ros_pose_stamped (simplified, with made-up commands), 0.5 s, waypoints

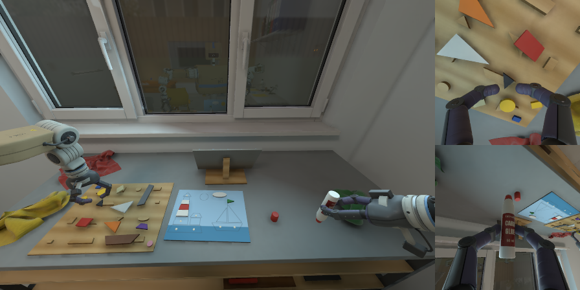R 440 -217 193, 50 48 -72, -68 73 1, 19, tips 0 -17 146, 0 18 146. L 371 596 45, 0 -1 -100, -69 73 -1, 25, tips 0 21 130, 0 -21 131. Base. Head 14 31. Camera 116 23 548, 83 21 -52, 25 -97 0
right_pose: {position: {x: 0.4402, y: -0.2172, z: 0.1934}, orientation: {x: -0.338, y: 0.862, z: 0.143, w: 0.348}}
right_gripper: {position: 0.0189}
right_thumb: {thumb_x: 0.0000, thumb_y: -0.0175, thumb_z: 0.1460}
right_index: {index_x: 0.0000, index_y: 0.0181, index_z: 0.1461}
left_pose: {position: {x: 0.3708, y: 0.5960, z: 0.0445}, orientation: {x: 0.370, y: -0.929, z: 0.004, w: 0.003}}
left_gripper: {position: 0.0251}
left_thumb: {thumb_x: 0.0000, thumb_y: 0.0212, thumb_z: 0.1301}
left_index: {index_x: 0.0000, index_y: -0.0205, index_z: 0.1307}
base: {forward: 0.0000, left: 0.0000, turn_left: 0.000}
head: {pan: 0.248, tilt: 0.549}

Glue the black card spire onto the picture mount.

right_pose: {position: {x: 0.4401, y: -0.2172, z: 0.1935}, orientation: {x: -0.338, y: 0.862, z: 0.143, w: 0.349}}
right_gripper: {position: 0.0035}
right_thumb: {thumb_x: 0.0000, thumb_y: 0.0037, thumb_z: 0.1368}
right_index: {index_x: 0.0000, index_y: -0.0128, index_z: 0.1301}
left_pose: {position: {x: 0.3703, y: 0.5996, z: 0.0441}, orientation: {x: 0.377, y: -0.926, z: 0.003, w: 0.002}}
left_thumb: {thumb_x: 0.0000, thumb_y: 0.0217, thumb_z: 0.1301}
left_index: {index_x: 0.0000, index_y: -0.0206, index_z: 0.1306}
